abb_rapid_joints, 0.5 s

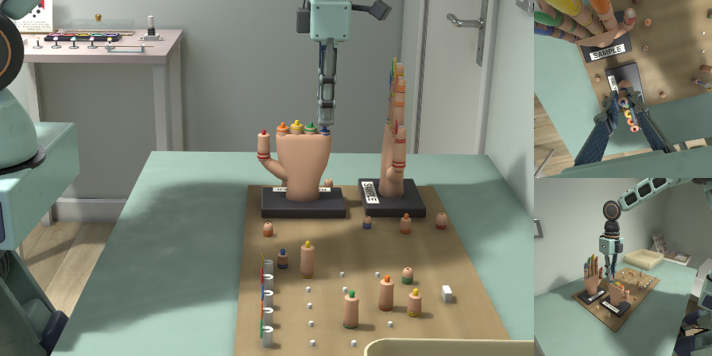R joints -33 35 6 88 -4 57 36, 464 331 182, 0 0 -100, 7 -100 0, 16. Torso joints 354. Base. Camera 456 -952 546, -6 93 -35, 100 7 0
MoveAbsJ [-32.7,35.1,6.5,87.9,-4.2,57.3,36.2], vmax, fine, tool0;
g_MoveTo 16.5;
Set_torso [353.9];
Set_base [0.0,0.0,0.0];

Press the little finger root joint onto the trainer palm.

MoveAbsJ [-32.8,37.1,6.3,88.6,-4.5,54.8,36.3], vmax, fine, tool0;
g_MoveTo 0.0;
Set_base [0.0,-0.1,0.0];
